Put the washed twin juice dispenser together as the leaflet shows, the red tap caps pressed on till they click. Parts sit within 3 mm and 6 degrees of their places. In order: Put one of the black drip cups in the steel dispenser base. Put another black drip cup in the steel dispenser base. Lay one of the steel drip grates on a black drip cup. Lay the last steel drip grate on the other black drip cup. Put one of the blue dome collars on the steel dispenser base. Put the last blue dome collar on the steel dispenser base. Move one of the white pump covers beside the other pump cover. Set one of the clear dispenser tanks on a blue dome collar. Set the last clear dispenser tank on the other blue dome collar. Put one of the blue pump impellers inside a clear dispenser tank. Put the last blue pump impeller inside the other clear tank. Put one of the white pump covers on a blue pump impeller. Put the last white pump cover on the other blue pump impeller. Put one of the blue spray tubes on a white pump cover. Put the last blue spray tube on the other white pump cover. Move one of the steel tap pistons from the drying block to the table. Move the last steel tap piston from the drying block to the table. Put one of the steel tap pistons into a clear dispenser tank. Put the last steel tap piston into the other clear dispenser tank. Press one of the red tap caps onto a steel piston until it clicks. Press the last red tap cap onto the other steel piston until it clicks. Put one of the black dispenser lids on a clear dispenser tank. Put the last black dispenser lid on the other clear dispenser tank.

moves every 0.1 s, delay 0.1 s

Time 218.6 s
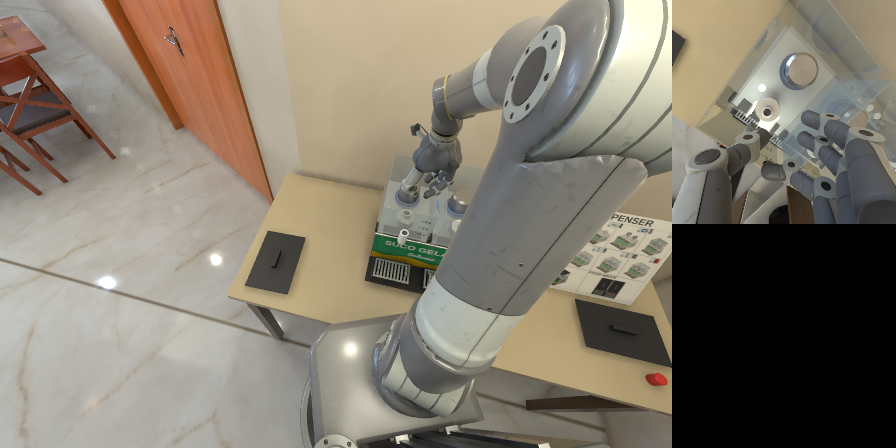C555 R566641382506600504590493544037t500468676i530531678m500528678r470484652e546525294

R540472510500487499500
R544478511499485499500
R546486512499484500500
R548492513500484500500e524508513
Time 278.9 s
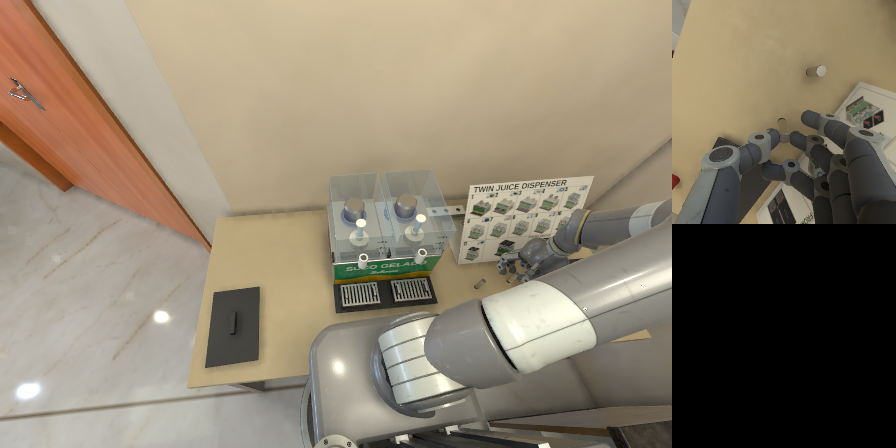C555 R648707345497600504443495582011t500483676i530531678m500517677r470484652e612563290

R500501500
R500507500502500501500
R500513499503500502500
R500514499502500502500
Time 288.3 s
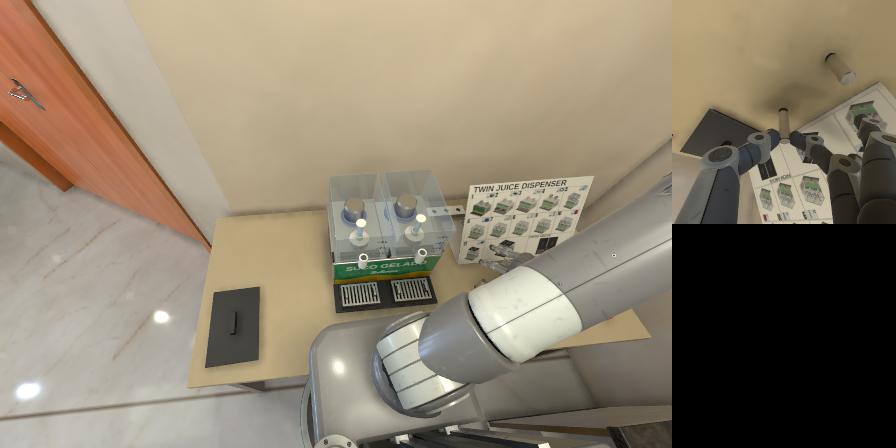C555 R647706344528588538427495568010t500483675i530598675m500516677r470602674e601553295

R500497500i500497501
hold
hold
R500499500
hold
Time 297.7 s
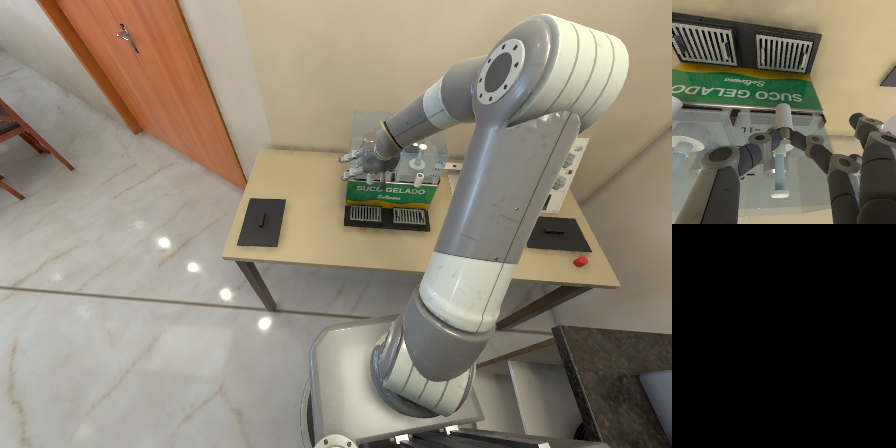C555 R531668422494588547400493500008t500485675i530594676m500516677r470604673e553539321

hold
Rt500516493m500474488r500501500
Rt500499500m500499500
Rt500499500m500501500
Rt500498500m500502500r500499500
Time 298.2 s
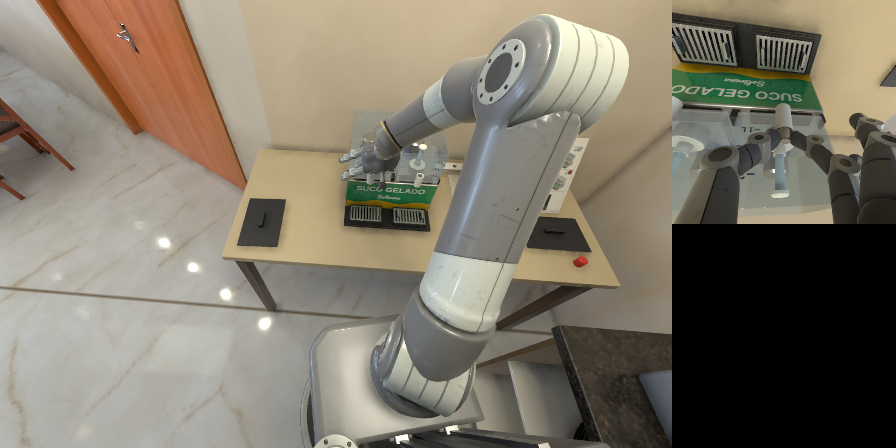C555 R531668422494588547400493500012t500482675i530594676m500518678r470604673e553539321

Rt500497500m500503500r500498501
Rt500496500i500502499
Rt500496500i500504498m500502500r500501500
Rt500497500i500514493r500510494
Rt500497500i500520489r500513491
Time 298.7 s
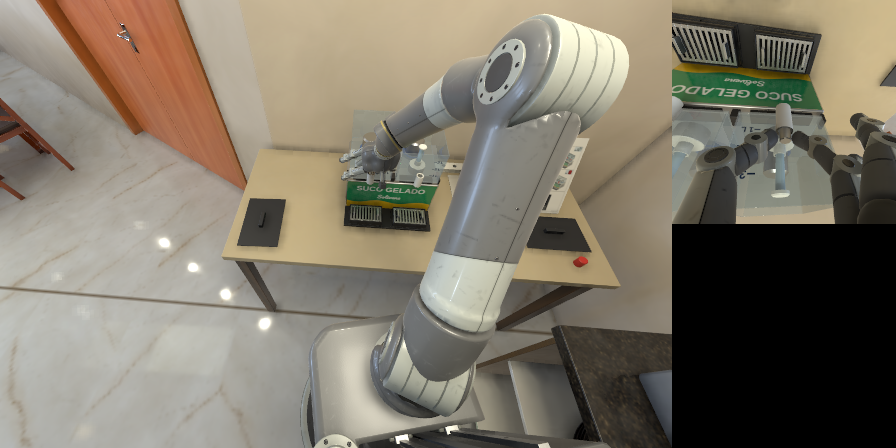C555 R531668422494588547400493500019t500478675i530597675m500521678r470604673e553539321

Ri500519488m500501500r500509494
Ri500513491r500506495
Rr500506495
Rr500508493
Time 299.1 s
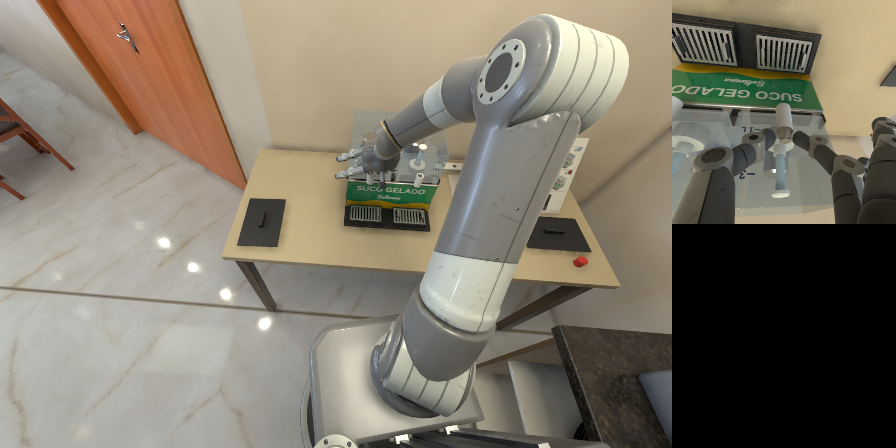C555 R531668422494588547400493500023t500476675i530619662m500522678r470614666e553539321

hold
Ri500501499r500504497
R500498496t500494500i500502498m500505500r500503498
R499493489i500504497r500503498
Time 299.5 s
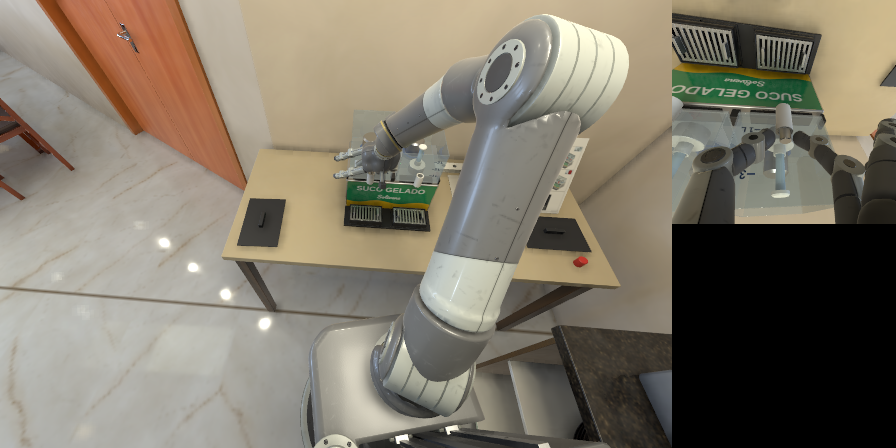C555 R531668422494588547400493500023t500476675i530620661m500522678r470622659e553538320

R500487483500501500500i500505496r500502498
R503484479499504500500
R509485474497508500500r500502498
R516490466495514500500r500504496
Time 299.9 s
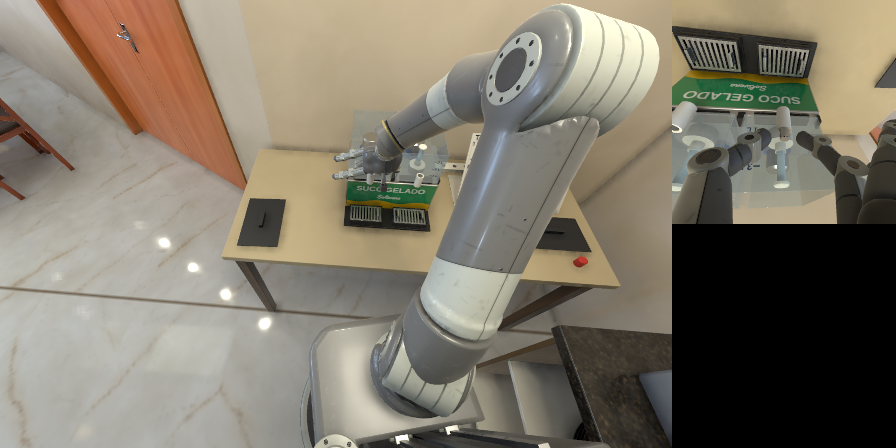C555 R532662414496588546400493504033t500471675i530623658m500527678r470622660e551532310

R521495459493519501500i500502498r500504496
R524499455492522502500
R528503455492524502500r500504496
R531505457492525503500
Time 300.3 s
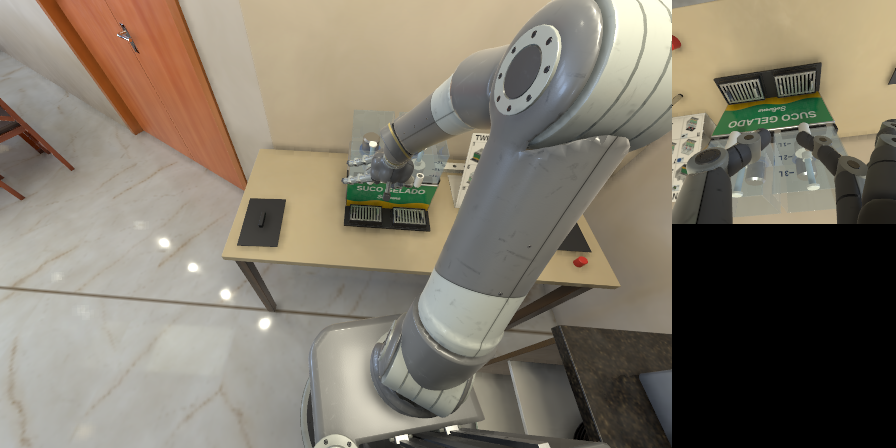C555 R542660395507593537406493534033t500470675i530623659m500527678r470622660e546527299

R532507459491527504500
R534509462491528505500i500503497
R536510468492528506500
R537511473493528507500
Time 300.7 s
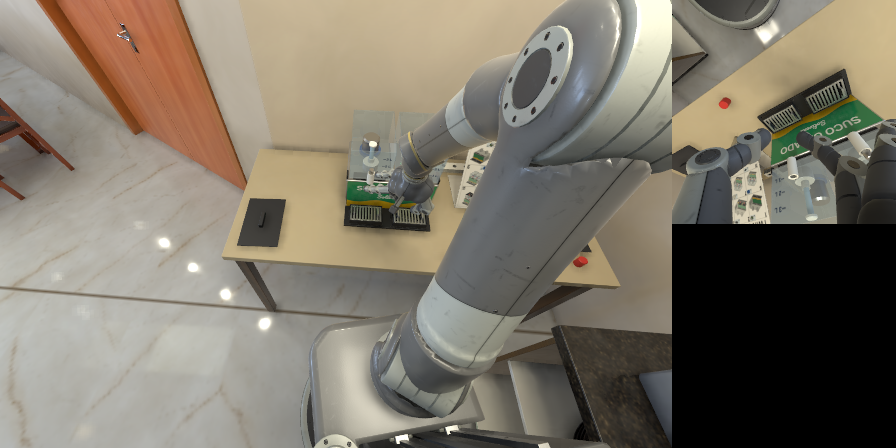C555 R557664377512597522429493570034t500470675i530623659m500527678r470622660e546525294

R537512477494528508500
R537513483495528508500
R538513489496528508500
R538514494496528508500
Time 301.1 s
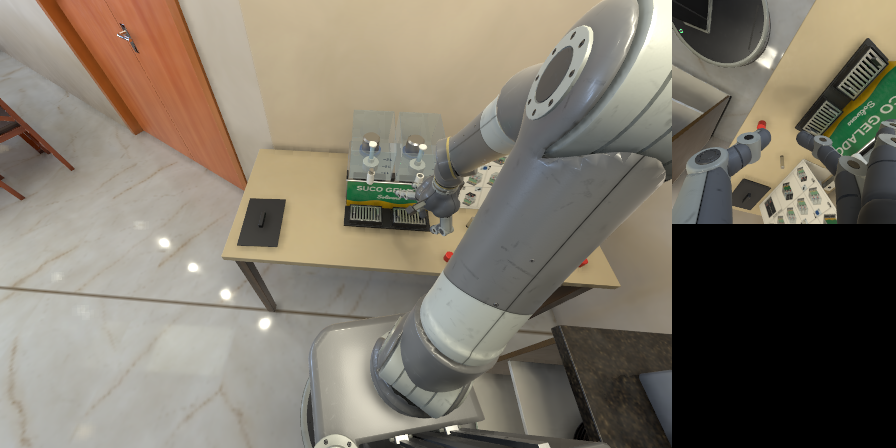C555 R573669368506599509467493594034t500470675i530622659m500527678r470622660e554528298

R539514499498527509500
R539515504499527509500
R540516508500528509500
R540517514502528508500
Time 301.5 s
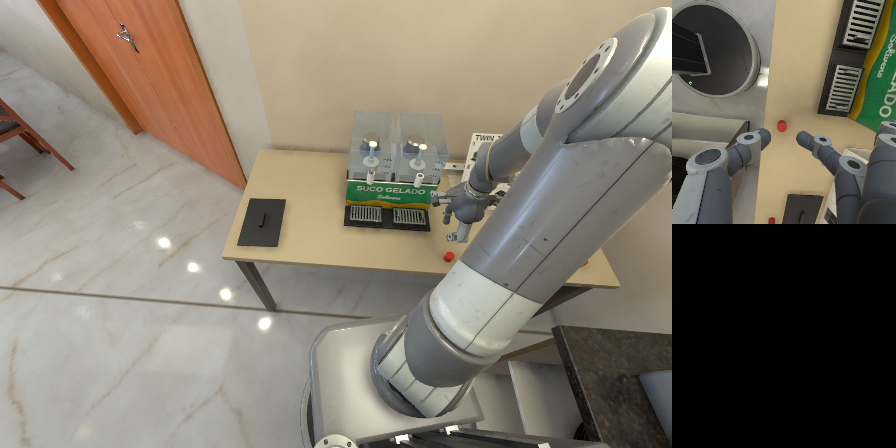C555 R590676368495600505510495599034t500470675i530622659m500527678r470622660e568535305

R540518519503528508500
R540519524504527508500
R540520529505526507500e536528511
R538520532506526506500
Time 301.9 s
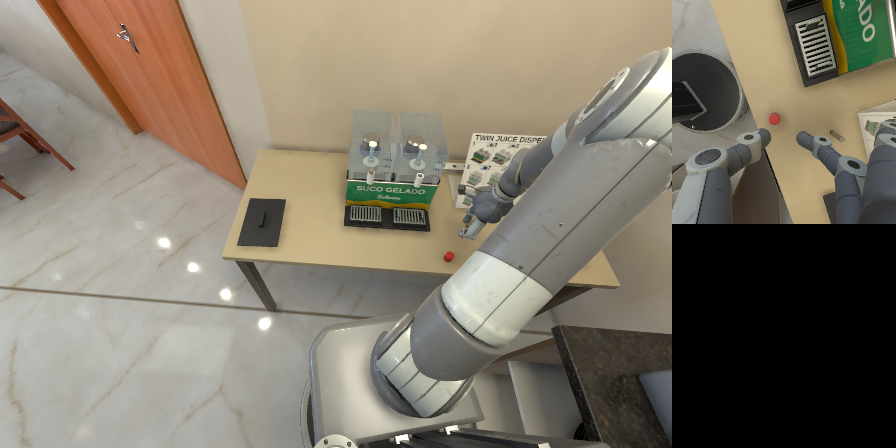C555 R608684378486598513551496586034t500470675i530622659m500527678r470622660e584547312

R536519534506525506500
R533520536506523505500
R531522537507521503500
R528523537507519502500
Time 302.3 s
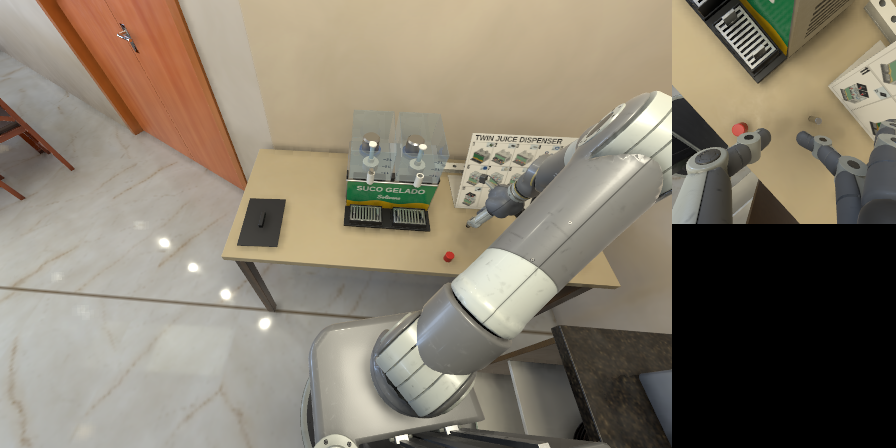C555 R624694393484595526580497560034t500470675i530622659m500527678r470622660e595561318

R522522531505515502500
R513520521504509500500
R506514511503505499500
R502505504
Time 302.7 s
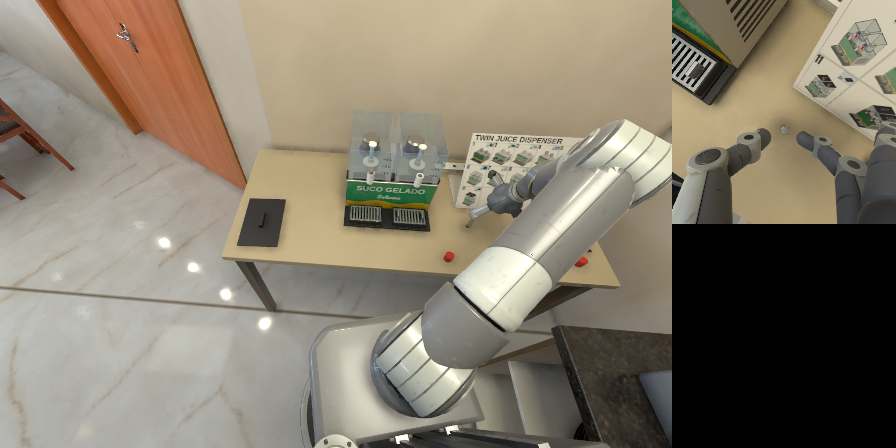C555 R633703405487593535590496543034t500470675i530622659m500527678r470622660e599571323

hold
hold
hold
hold
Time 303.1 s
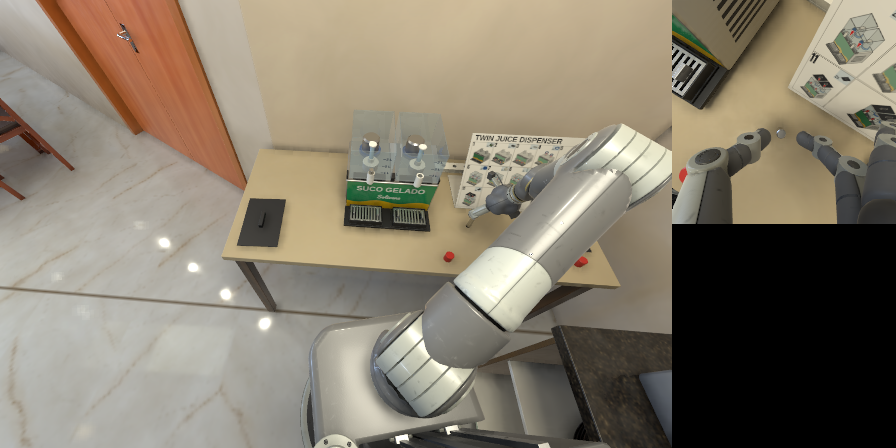C555 R633704406488593536591495542034t500470675i530622659m500527678r470622660e599571323

R500509500
R500517500
R499521500
R499519500
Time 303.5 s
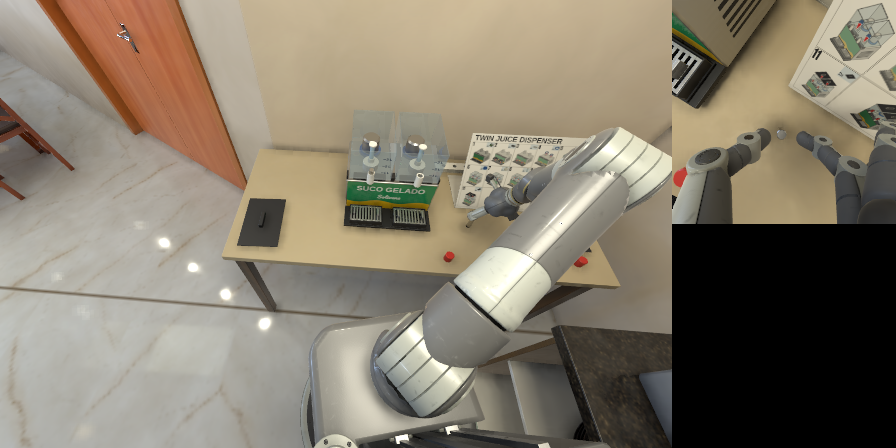C555 R633709406488593536590495542034t500470675i530622659m500527678r470622660e601575324

R500515500
R500510500
R500505500
R499501500
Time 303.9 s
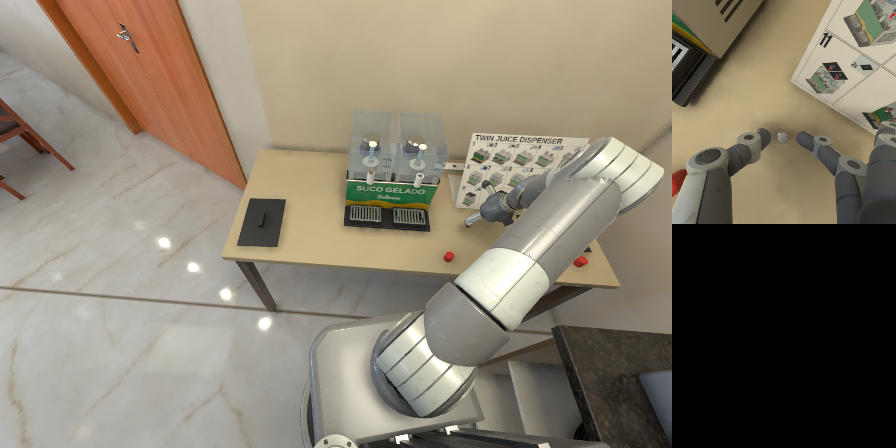C555 R633715406488593536590495542034t500470675i530622659m500527678r470622660e602579325

hold
hold
R500500500t500503500i500502498m500496500r500503497
Rm500495500
Rt500504500
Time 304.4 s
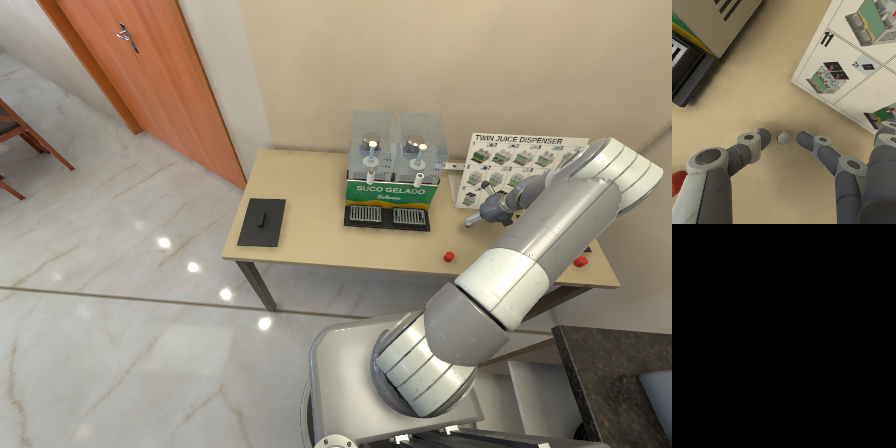C555 R633715406488593536590495542031t500471675i530622660m500525678r470621660e602579325

Rt500504500i500503497m500495500
Rt500503501m500495500
Rt500503501m500495500
Rt500504500m500495500
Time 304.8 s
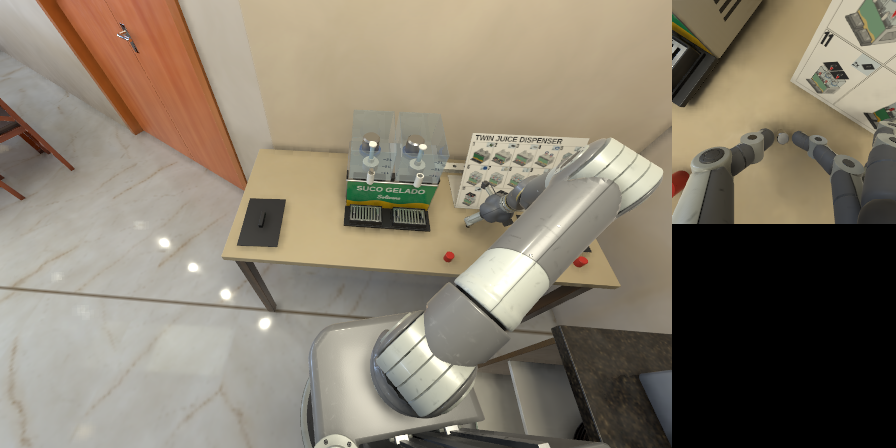C555 R633715406488593536590495542021t500475676i530621660m500519678r470621660e602579325

Rt500505500m500495500
Rt500505500m500495500
Rt500505500m500499500
Rt500503499i500503497m500494498r500503497
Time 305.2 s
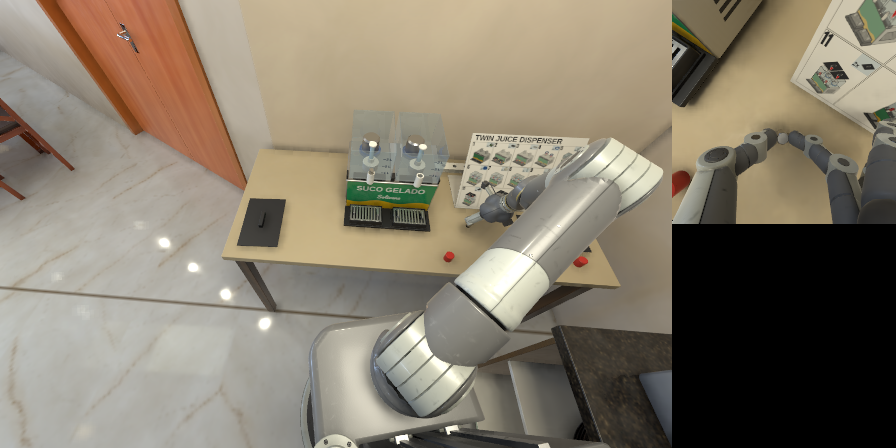C555 R633715406489593536590495542013t500479676i530621660m500516678r470621660e602579325

Rt500508496i500500499m500485493r500500499
Rt500513494i500496503m500476489r500497503
Rt500515493i500494505m500476488r500494505
Rt500515494i500495504m500476489r500494504
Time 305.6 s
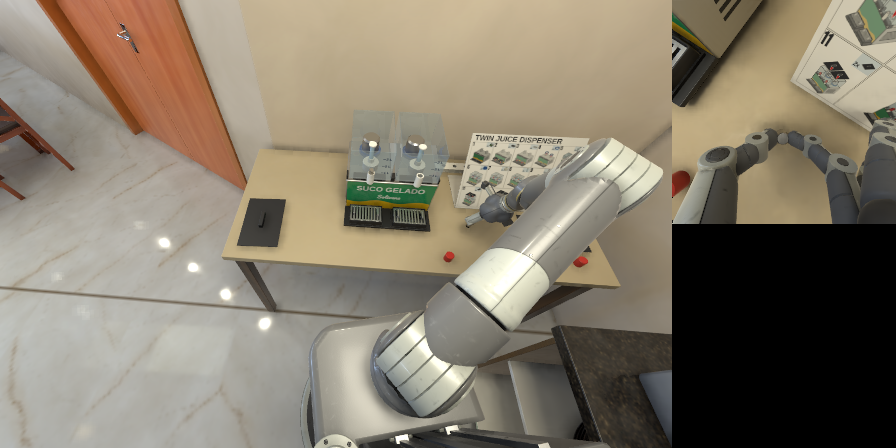C555 R633715406488593536590495542010t500481675i530615665m500514677r470617664e602579325

Ri500496503r500493505
Rr500495504
Ri500497502r500493504
Rr500496502
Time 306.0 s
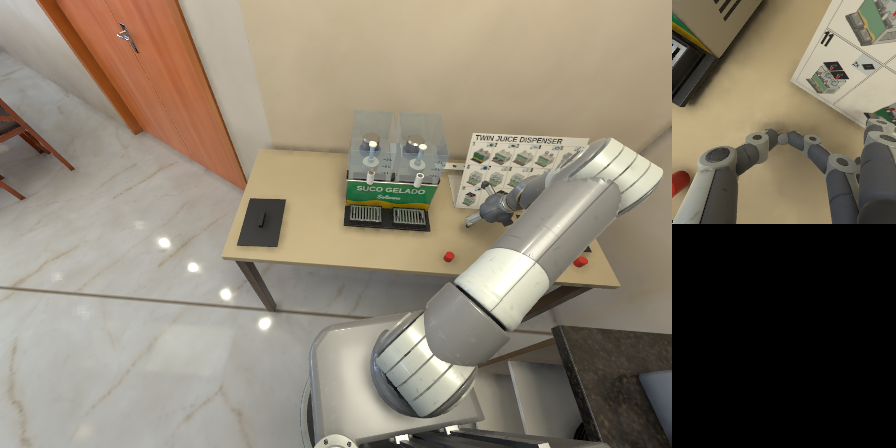C555 R633715406488593536590495542010t500481675i530610669m500514677r470610669e602579325

R500498500r500499500
R498490500i500499501r500505497
R495479501500502500500
R487468502500504500500
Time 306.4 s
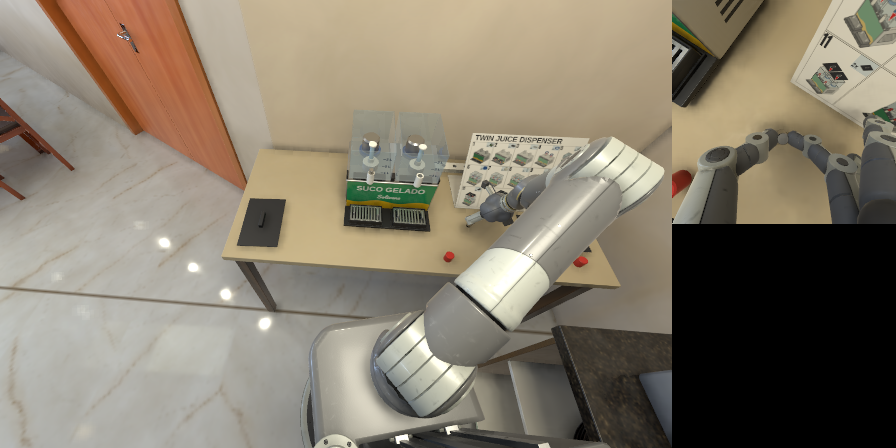C555 R632712406489593536591495542010t500481675i530609670m500514677r470603673e600575325

R479461502500506500500
R473457503500508500500
R469457504499509500500
R466459504499510500500
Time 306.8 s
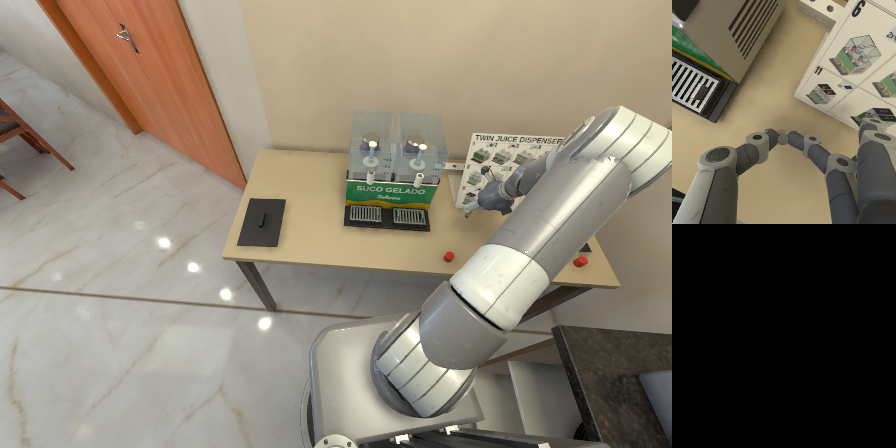C555 R623695407493593537595494532010t500481675i530606672m500514677r470608671e587558323

R464460504500511501500
R464461505500511501500
R463462505499511500500
R461463505499511500500
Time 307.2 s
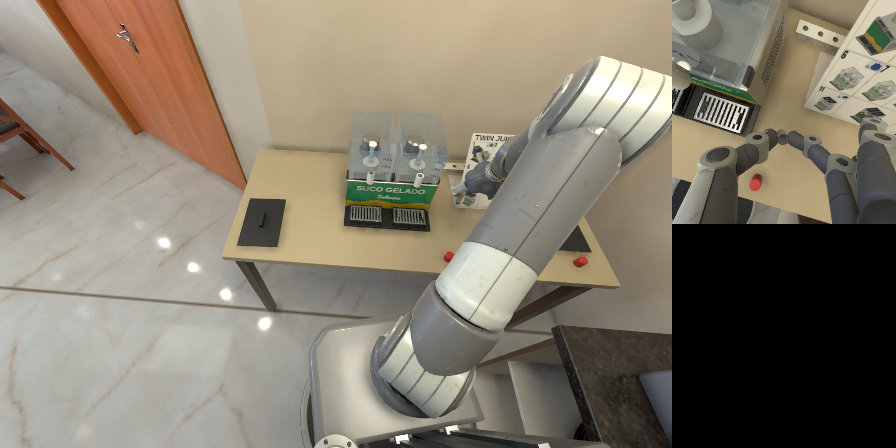C555 R607677409499592538599495515010t500481675i530606672m500514677r470608671e568543321

R461464506500511500500
R461465505500512500500
R461467505499512500500e460484488
R460470506499512500500e469487486
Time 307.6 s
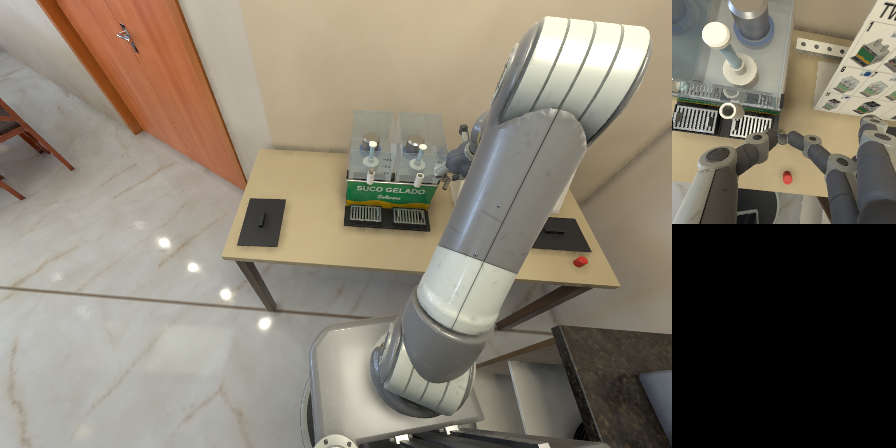C555 R590661411506592538600495496010t500481675i530606672m500514677r470608671e548534315

R461474506499512500500e474490487
R468485505499510500500e479494493
R477497504500507500500
R488502502
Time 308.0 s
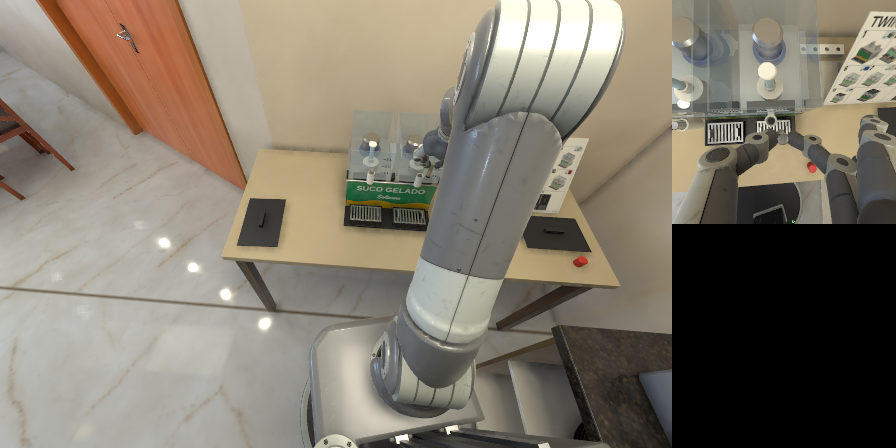C555 R575652413512593536598495480010t500481675i530606672m500514677r470608671e539531312

R497501500500501500500
hold
hold
R501503506500499500500
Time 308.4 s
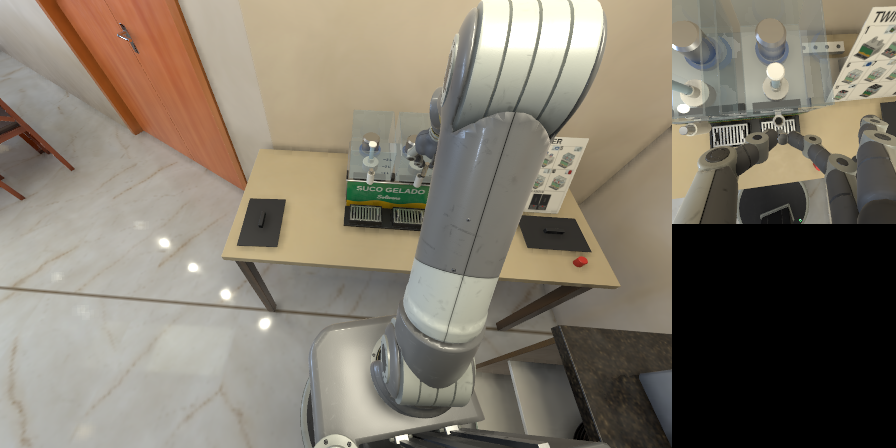C555 R572652413513592536597495478010t500481675i530606672m500514677r470608671e538531312

R502506511500498500500t500523489i500503498m500465480r500501499
R502507513500498500500t500530484m500456471
R501506511500498500500t500531484i500502498m500455471
R500503506i500501499m500455470
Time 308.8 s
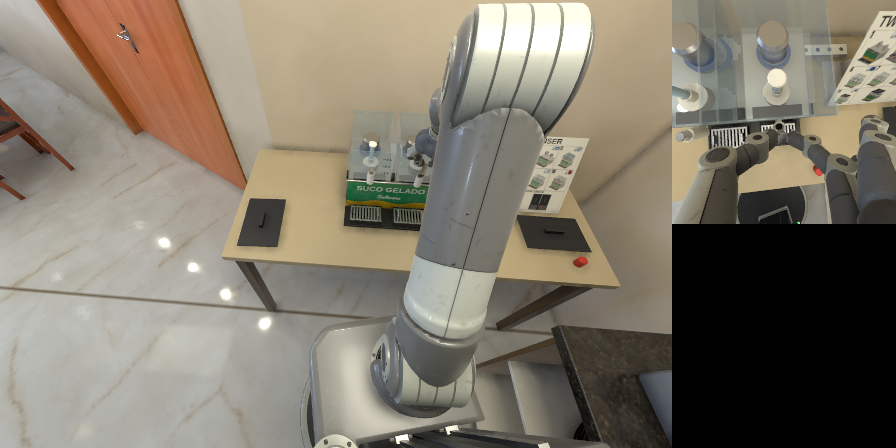C555 R573655418512593536598495481009t500482675i530607671m500513677r470605672e539534316

R500501502r500503498
hold
hold
R500501500500500499500
R500503500
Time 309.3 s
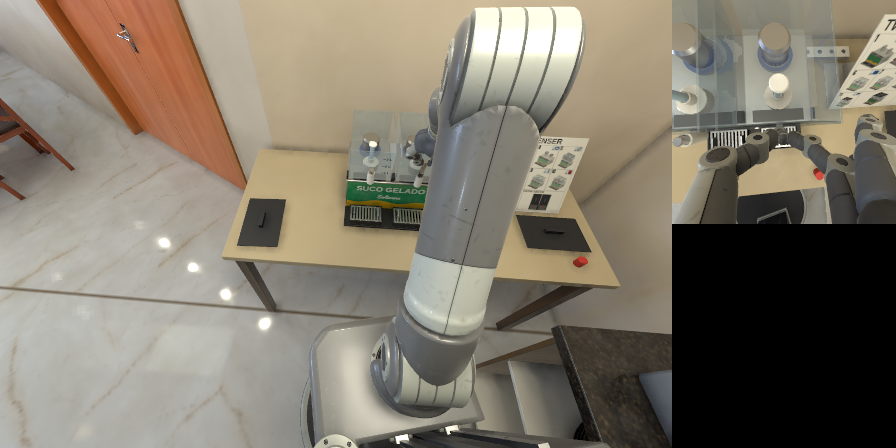C555 R573656419512593536598495481008t500482675i530603673m500513677r470604673e539535317

R499505500
R500506500
R500506500
R500506500
